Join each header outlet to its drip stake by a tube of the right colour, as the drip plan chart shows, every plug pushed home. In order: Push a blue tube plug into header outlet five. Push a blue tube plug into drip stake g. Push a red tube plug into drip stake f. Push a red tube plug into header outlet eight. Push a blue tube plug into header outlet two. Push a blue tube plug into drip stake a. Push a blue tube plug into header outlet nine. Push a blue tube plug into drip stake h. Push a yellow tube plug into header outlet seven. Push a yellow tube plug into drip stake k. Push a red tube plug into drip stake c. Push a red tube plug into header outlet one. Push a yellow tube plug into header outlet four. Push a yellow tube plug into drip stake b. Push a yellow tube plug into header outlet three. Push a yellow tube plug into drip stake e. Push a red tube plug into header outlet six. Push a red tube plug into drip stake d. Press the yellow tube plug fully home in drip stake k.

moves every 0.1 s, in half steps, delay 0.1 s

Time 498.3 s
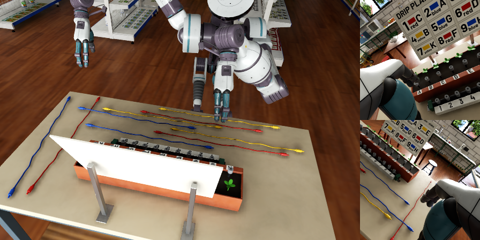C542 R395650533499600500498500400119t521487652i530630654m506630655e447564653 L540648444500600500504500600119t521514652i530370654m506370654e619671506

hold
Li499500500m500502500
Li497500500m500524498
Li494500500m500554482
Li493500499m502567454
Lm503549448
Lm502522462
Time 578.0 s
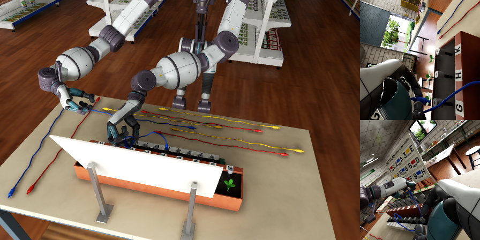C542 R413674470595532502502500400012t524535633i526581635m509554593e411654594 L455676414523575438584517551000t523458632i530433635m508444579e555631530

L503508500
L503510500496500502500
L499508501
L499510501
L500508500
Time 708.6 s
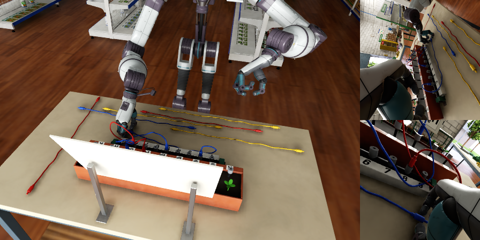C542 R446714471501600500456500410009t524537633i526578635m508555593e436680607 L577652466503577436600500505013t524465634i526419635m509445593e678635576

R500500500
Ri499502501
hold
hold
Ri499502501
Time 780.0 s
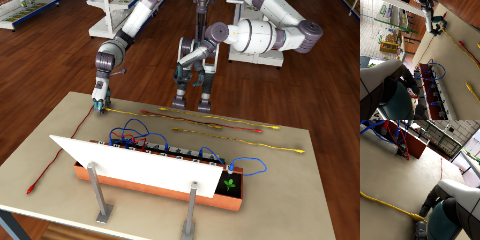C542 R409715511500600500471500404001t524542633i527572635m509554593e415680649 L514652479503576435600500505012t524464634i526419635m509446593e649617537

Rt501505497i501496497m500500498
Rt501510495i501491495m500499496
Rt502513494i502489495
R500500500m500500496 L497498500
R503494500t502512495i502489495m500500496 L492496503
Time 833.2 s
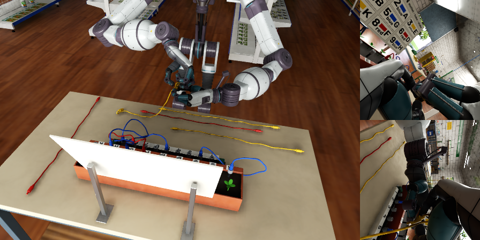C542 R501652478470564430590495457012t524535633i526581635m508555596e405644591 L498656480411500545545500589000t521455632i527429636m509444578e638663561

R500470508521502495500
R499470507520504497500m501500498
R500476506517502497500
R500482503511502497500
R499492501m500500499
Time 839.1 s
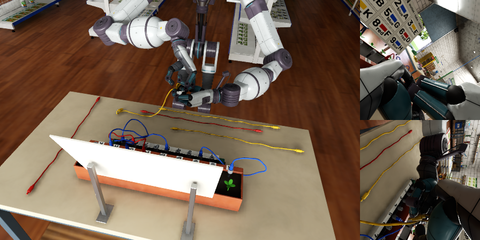C542 R500652477453561436587521456014t524535633i525585636m508554596e410637580 L499656480411499545545500589000t521455632i527429636m509444578e638663561

R497466511509502467500i500497500
R497470509509502470500i500497499m500499499 Lt503488495i502512493
R499480507507502479500m500499497
R500486503504502487500
Ri500499500m500500498
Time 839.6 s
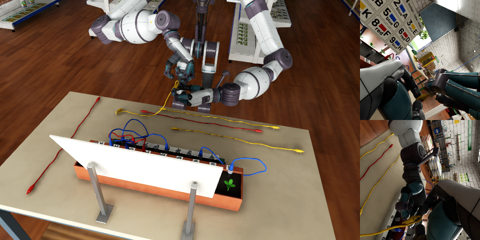C542 R501646480469575442589502455012t524535633i526582635m508554596e406637584 L498656480411500545545500589000t522455632i527430636m509444578e638663561

Rm500501498
hold
hold
hold
hold
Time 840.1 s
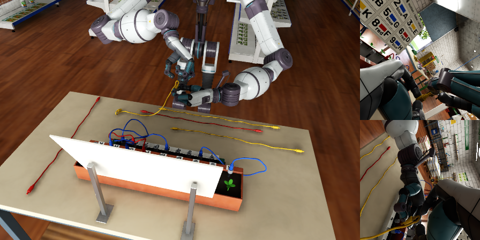C542 R501645480471577443589500455012t524536633i526581635m508554593e406637584 L498656480411500545545500589000t522455632i527430636m509444578e638663561

hold
hold
hold
hold
hold
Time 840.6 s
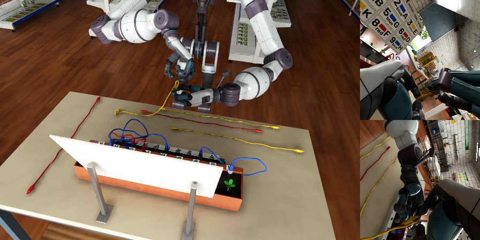C542 R501645480470577443589500455012t524536633i526581635m508555593e406637584 L498656480411500545545500589000t522455632i527430636m509444578e638663561

hold
hold
hold
hold
hold
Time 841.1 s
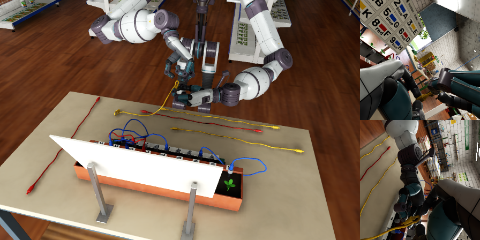C542 R501645480470577443589500455012t524536633i526581635m508555593e406637584 L498656480411500545545500589000t522455632i527430636m509444578e638663561

hold
hold
hold
hold
hold
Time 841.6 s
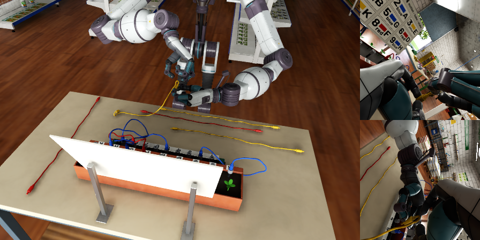C542 R501645480470577443589500455012t524536633i526581635m508555593e406637584 L498656480411500545545500589000t522455632i527430636m509444578e638663561

hold
hold
hold
hold
hold
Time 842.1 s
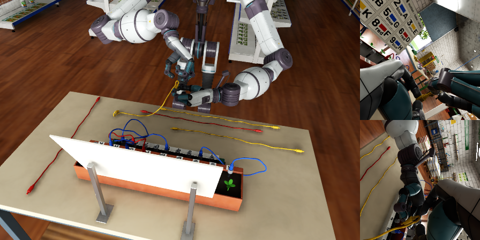C542 R501645480470577443589500455012t524536633i526581635m508555593e406637584 L498656480411500545545500589000t522455632i527430636m509444578e638663561

hold
hold
hold
hold
hold
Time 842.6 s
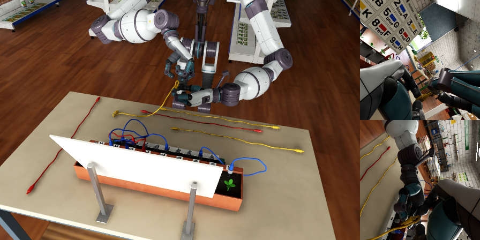C542 R501645480470577443589500455012t524536633i526581635m508555593e406637584 L498656480411500545545500589000t522455632i527430636m509444578e638663561

hold
hold
hold
hold
R500508497499500504500
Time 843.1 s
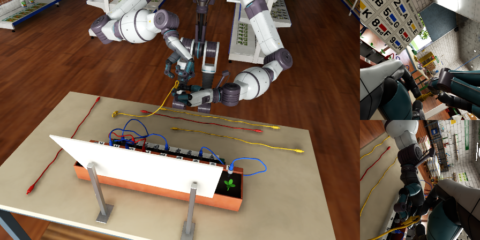C542 R501645480470577443589500455012t524536633i526581635m508555593e406637584 L498656480411500545545500589000t522455632i527430636m509444578e638663561

R500516494499500510500
R501524493499498518500
R503530491498498523500
R503534491498498526500
R503534491498498526500
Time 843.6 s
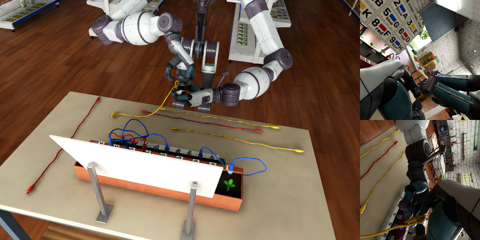C542 R500650479462572442589510455012t524536633i526581635m508555593e408637582 L498656480411500545545500589000t522455632i527430636m509444578e638663561

R501526493498500520500
R500522494499500513500
R498516496500500508500m500500502 Lt505487494i503514492
Rm500500503
R497510500
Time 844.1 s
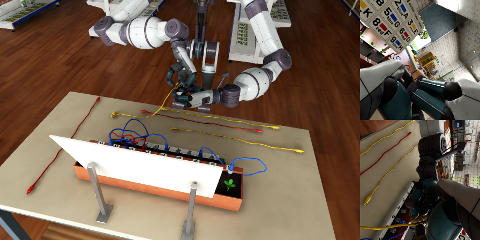C542 R501655477453564440587523456011t524536633i526581635m508554590e411637579 L499657480411499545545500589000t521455632i527429636m509444578e637664562

Ri500501500m500501504 Lt505487494
hold
Rm500501505
hold
Rm500501505
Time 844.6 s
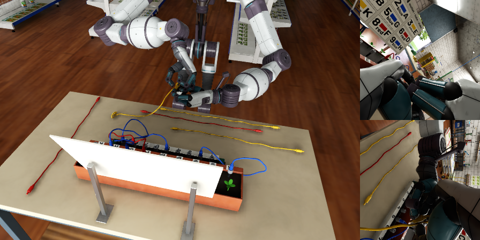C542 R501654477453564440587523456011t524536633i526581635m508554591e411637579 L498657480411498545545500589000t521454632i528429636m509444578e637664562

Rt500501500i500499500m500501503
Rt500504500i500496500m500501502
Ri500495500m500500501
Ri500495500
Rt500502500i500495500
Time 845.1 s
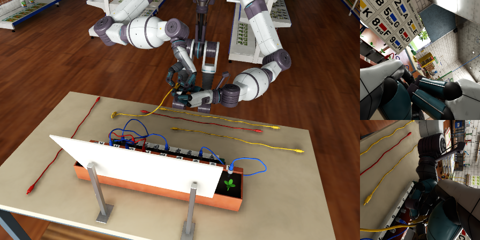C542 R501654477453564440587523456007t524538633i526578635m509554591e411637578 L498657480411498545545500589000t521454632i528429636m509444578e637664562

Rt500502500i501495500
Rt500503500i501495500m500501503
Rt500504500i500501500
Rt500504500
Rt500501499
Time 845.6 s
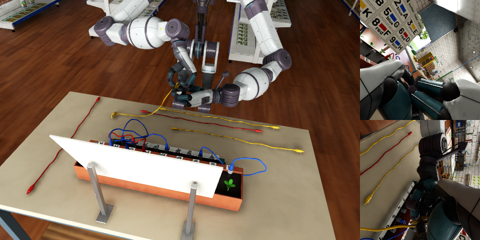C542 R501655477452564440587523456002t524541634i527573636m509553590e412637578 L498657480411499545545500589000t521454632i528429636m509444578e637664561

Rt501503498i501495498m500501502
Rt501507496i502490496m500501499
Rt502513493i503485493m500500497
Rt502515493i503485493m500500496
Rm500500496
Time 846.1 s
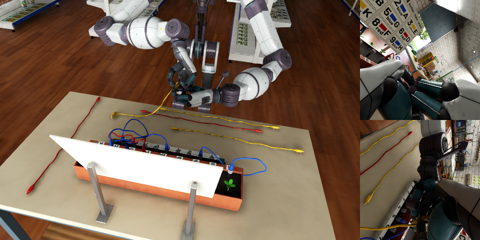C542 R500655477452564440587523456000t524542633i527571635m509554587e412637578 L498656480411499545545500589000t521454632i528429636m509444578e637664561

Rm500500496
Rt502515493i501487493m500500497
Rm500501497
hold
Rm500501498
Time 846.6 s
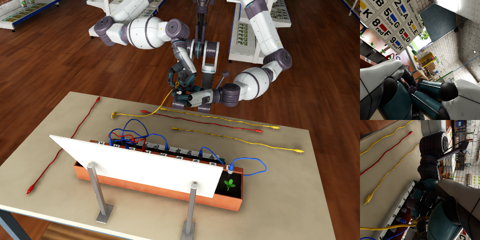C542 R500655477452564440586524455000t524543633i527570634m509554581e412637578 L498656480411499545545500589000t521454633i528429636m509444578e638663561

Rm500501498
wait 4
L500500500500500500500
hold
hold
hold
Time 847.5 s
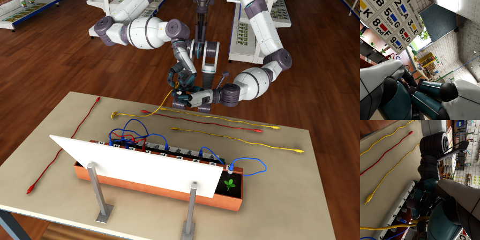C542 R500655477452564440586524456000t524543633i527570634m509556578e412637578 L498657480411499545545500589000t521454633i528430636m509444578e637664561

Lt505486494i502514492
Lt505489495i502512493m500501502
Lt504498498i500502496m500501507
Lt504508502i499492499m500500510
Lt503510502i498489499m500501512
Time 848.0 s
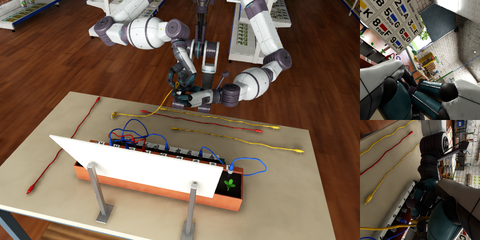C542 R500655477452564440586524456000t524543633i527570634m509556578e412637578 L498657480411499545545500589000t521455633i528429635m509445582e637664561

Lt503510502i498489501
Rt502513494i502489495 Lt502507500i499495500m500500503
Rt502514493i502488494 Lt502505499i500499500m500500503
Rt502510496i502491497
R500498500t501507497i501494498 L501500499t500501499
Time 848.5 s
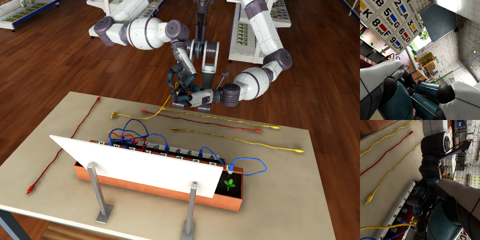C542 R500656477452564440586524456000t524543633i527569634m509556578e412637579 L498656480411499545545500589015t525468634i526418635m509446593e638663561

R499492499 L506500497t500499499
R491492489498504496500t501509497i501493497 L514500494499500499500t499498499
R481498476497510492500t501508497 L524504490t499497500
R467514463497516489500 L528508485m500500499
R451528447495522485500 L531510482
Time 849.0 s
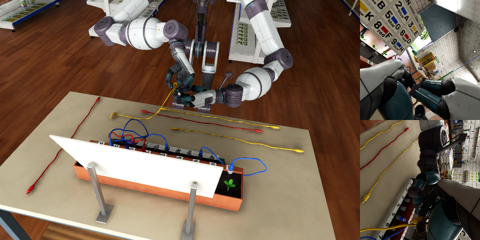C542 R498655474452565442585520452000t524542634i527570635m509556578e411637579 L502657478411500545545500589016t525466633i525414637m509446594e639663562

R438542435492526482500t501510496i501492497 L535514481497502497500i501509497
R422550426492530482500t501511495i501490496 L542520476494502494500i503520494
R410558420492534482500t502512494i502488495 L549520472490502493500i506533490
R410564420494534480500t502513494i502487495 L552522466487500493500i505528490e511488497
R440550435491530480500t503515493i503486493 L539540468487502490500t500499499i501502499e497492489
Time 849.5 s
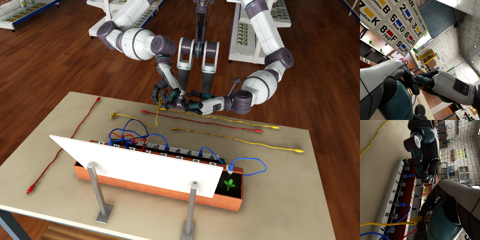C542 R482666457452572450573502432000t524543633i527570635m509556578e413644583 L511662472412506547548501588011t524465633i527423633m509446593e639662560

R445544439491528483500t503515492 L535536467488504492500i499495503e491492486
R453550447494522486500 L535538467488504492500i499494503
R465548458494516489500t502516492i500486492 L535536467490504490500t500501501i499496502
R481550471 L536534465490506490500
R491550480496502499500 L537536467490506490500
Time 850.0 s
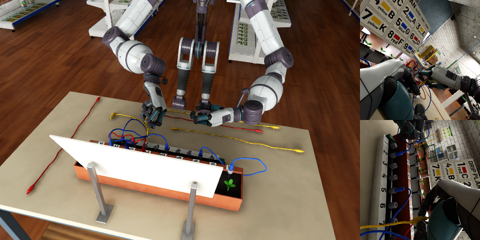C542 R470679444453576456557489419000t523543633i527570635m509556578e419651583 L521673463415518550551506586012t524465633i526419635m509446593e637660557

R497546483 L535536467490504490500
R495542482e511506497 L535534467488504489500
R495532479500500500500t502512494i502489495 L533534468490506490500
R494520478t502507497i501493498 L533530468490506490500
R497514480i501493497 L526528475491504492500
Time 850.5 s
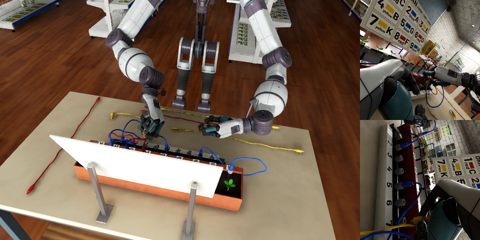C542 R469689438453576456557488419000t523543633i527570635m509556578e423654582 L531683454419529551556510582012t524465633i526419635m509446593e632656551

R498506484 L518518484494502494500
R498500490 L510510493
hold
hold
hold
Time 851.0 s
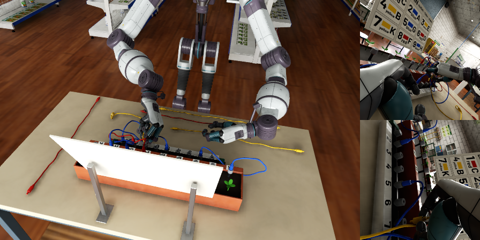C542 R469691436453576456557488419000t524543634i527570636m509556578e425653580 L534687451421534551558511581012t524465633i526419635m509446593e629655548

hold
R497502500501500496500
R497504500505500491500
R496508499507500487500
R496510499510500484500
R494510500508500486500
